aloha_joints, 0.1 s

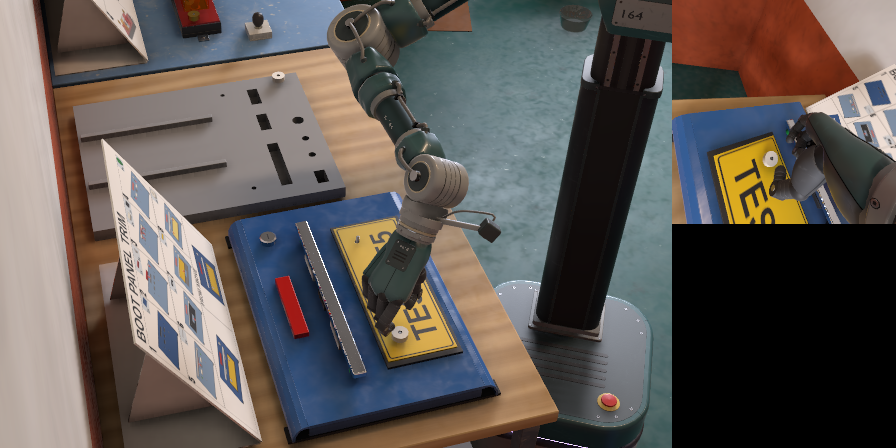R joints 38 54 -53 99 28 -68 63, 569 -282 86, -2 -2 -100, 94 -33 -1, 23, tips 16 20 106, 16 74 108, 7 43 74, -10 40 66, -22 39 59. Torso joints 760. Base. Camera 1623 -111 1271, -71 -18 -68, -26 97 1
[0.657, 0.938, -0.933, 1.719, 0.491, -1.179, 1.099, 0.24, 0.016, 0.020, 0.106, 0.016, 0.074, 0.108, 0.007, 0.043, 0.074, -0.010, 0.040, 0.066, -0.022, 0.039, 0.059, 0.760, 0.000, 0.000, 0.000]

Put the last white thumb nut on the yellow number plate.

[0.663, 0.877, -0.914, 1.718, 0.411, -1.353, 1.267, 0.24, 0.016, 0.020, 0.106, 0.017, 0.074, 0.108, 0.007, 0.043, 0.074, -0.010, 0.040, 0.066, -0.021, 0.038, 0.059, 0.760, 0.000, 0.000, 0.000]
